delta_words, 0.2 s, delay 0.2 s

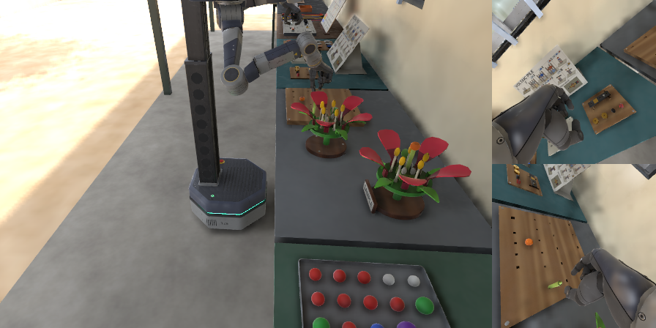R 299 522 1283, 0 100 -1, 76 0 65, 14, tips 15 27 124, 15 68 126, 6 44 74, -10 40 66, -22 39 59. L 266 408 1946, -1 100 0, -100 -1 9, 11, tips 17 -28 107, 17 -65 108, 6 -43 74, -10 -40 66, -21 -39 59. Base. Camera 1519, -1 58 81, 100 2 0

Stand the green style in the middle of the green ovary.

R down 57 away 3 tipaway 0 close 1t500500500i500500500m500500499r500500500l500500499 L right 0 open 1t500500500i501500500m500500500r500500500l500500500 B500500500
